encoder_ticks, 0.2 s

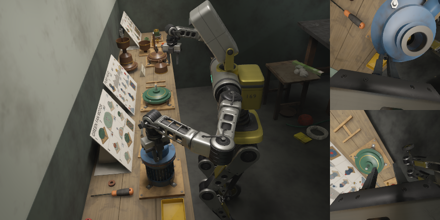R joints 103 88 -82 113 -81 109 -53, 329 -419 282, 0 0 -100, -98 19 0, 44. L joints 98 82 -91 116 94 -96 -24, 360 371 212, 0 0 -100, -85 -53 0, 12. Torso joints 389. Base. Camera 195 1229 1064, 11 -81 -57, -99 -8 -8
3218,3053,1119,3328,1125,3293,1441,44,3166,2978,1008,3362,3118,960,1778,12,389,0,0,2048

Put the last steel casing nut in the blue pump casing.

3218,3053,1119,3328,1125,3293,1441,44,3159,2980,1004,3364,3112,970,1777,0,389,0,0,2048
